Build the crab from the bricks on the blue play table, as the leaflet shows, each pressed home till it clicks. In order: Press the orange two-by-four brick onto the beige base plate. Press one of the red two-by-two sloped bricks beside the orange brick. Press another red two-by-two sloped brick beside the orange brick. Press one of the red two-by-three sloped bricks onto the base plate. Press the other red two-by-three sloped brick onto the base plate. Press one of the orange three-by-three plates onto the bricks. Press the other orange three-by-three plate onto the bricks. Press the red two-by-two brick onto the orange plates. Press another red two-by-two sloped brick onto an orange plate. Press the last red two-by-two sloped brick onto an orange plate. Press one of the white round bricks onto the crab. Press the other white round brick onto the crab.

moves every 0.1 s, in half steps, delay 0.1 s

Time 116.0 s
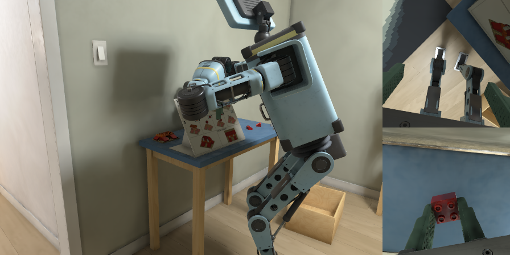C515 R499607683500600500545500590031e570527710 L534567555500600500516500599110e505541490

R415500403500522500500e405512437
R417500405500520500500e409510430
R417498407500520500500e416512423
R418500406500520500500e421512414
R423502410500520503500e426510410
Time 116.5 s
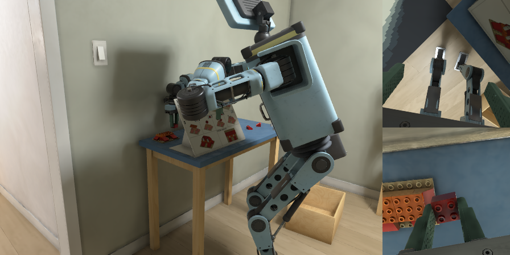C515 R476607657501600500562499579031e545531692 L534567555500600500516500599110e505541490

R440506432500516503500
R461508457499510501500
R481506479
hold
R500500500501500501500
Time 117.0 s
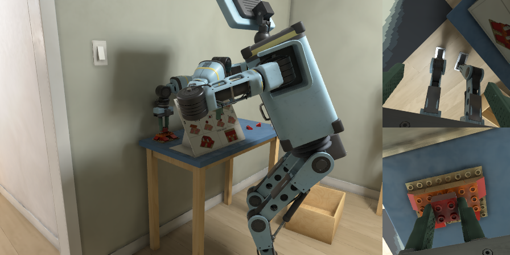C515 R464609643500600500570500572031e532534675 L534567555500600500516500599110e505541490

hold
hold
R500504503
R500508503
R500510503
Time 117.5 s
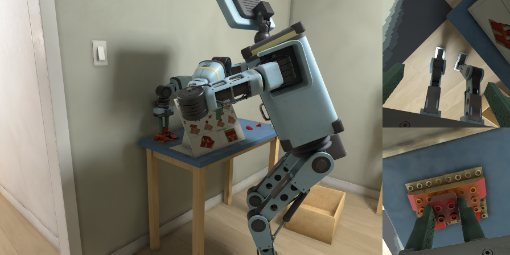C515 R465609643500600500570500572031e532534675 L534567555500600500516500599110e505541490

R500510500501500499500
R500510500
R500512500
R500516500
R500522500
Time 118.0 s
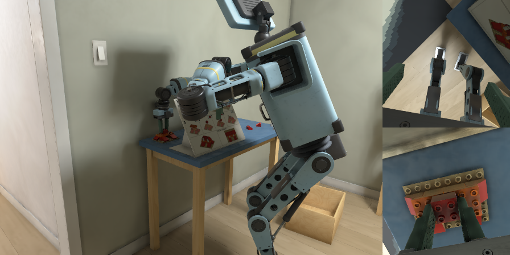C515 R464612644501600501570499572031e532535674 L534567555500600500516500599110e505541490

R500522500
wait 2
R500510500
R500504500
R500502500
R500500500500500500510
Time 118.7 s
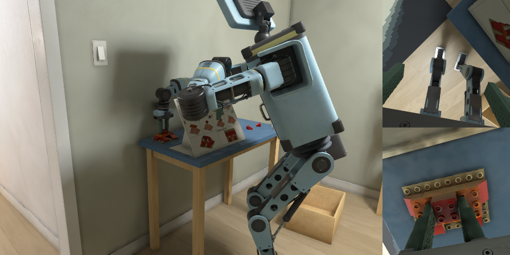C515 R464612644500600501570499572031e532536673 L534567555500600500516500599110e505541490

R500500500500500500508
hold
hold
hold
hold
R501472501
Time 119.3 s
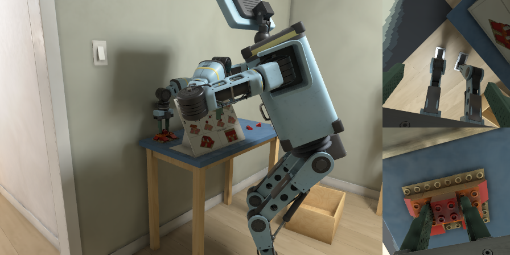C515 R464612644500600501570499572039e532536674 L534567555500600500516500599110e505541490

R507444507
R526440528500496500500
R552454550500494500503e541466572
R575474572500492500500e566472590
R591492584499490499503e584484594
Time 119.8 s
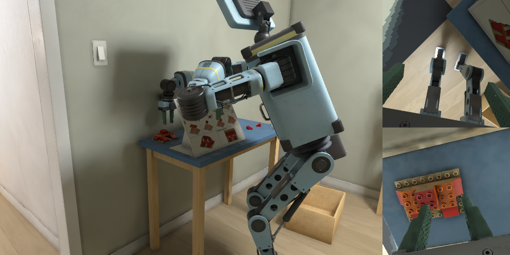C515 R472600651500600501567499574042e537529684 L534567555500600500516500599110e505541490

R603502586499488499500e596490591
R605502584499488499503
R604502579501490499500
R605502578501490499500
R608502572499488499500
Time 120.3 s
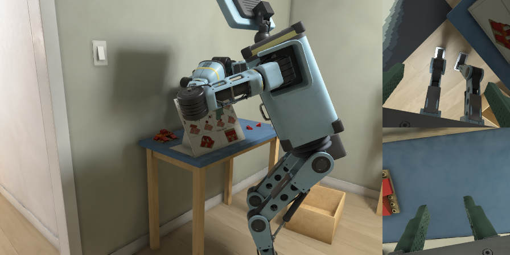C515 R500600674500600501559499580048e563526707 L534567555500600500516500599110e505541490

R608500569499488499500
R608500567501490499500
R611500564501490499500
R612500559500490500500
R615502556499490499500
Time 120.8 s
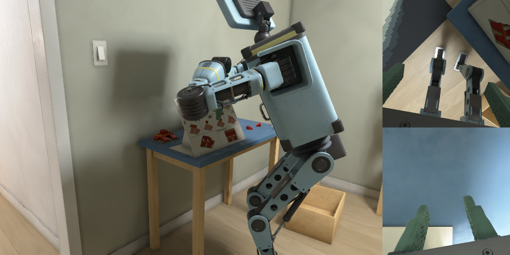C515 R530600692500600501551500586048e596522717 L534567555500600500516500599110e505541490

R617502554499488499500
R619500549500488500500e624472480
R621500546501490499500e621474469
R620500542501490499500e616472459
R623502539500488500500e609466449
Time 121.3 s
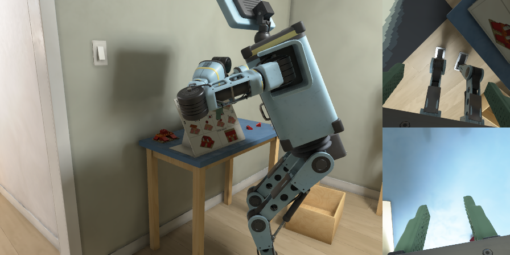C515 R563600706500600500541500591048e630514713 L534567555500600500516500599110e505541490

R626500539499488499500e602462442
R625500534500490497500e589462438
R628502531501490499500e580464433
R629510526500488500500e575468430
R627520524500488500500e561476436
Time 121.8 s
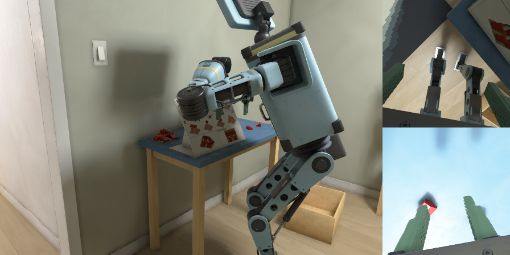C515 R598600716500600500531500595048e657504697 L534567555500600500516500599110e505541490

R605542517500492500500e536494459
R577558512501494499500e515510484
R541556509e499518504
R514542502500498500500e495518511
R500520500e495512509
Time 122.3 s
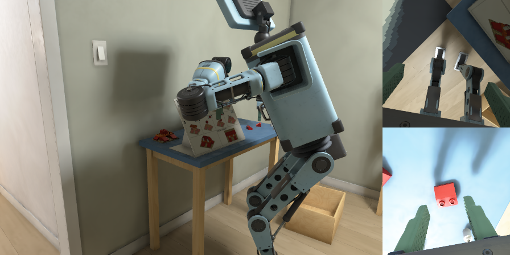C515 R619612719500600500526500597048e666503688 L534567555500600500516500599110e505542490

R500506500
hold
hold
R499510501
R497520500
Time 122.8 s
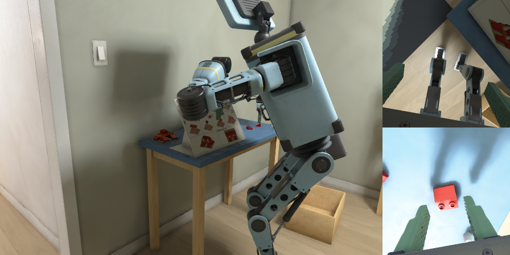C515 R619614719500600500525500597048e665505689 L534567555500600500516500599110e505541490

R497522500
R499520501
R500514500
R500508500
R500504500
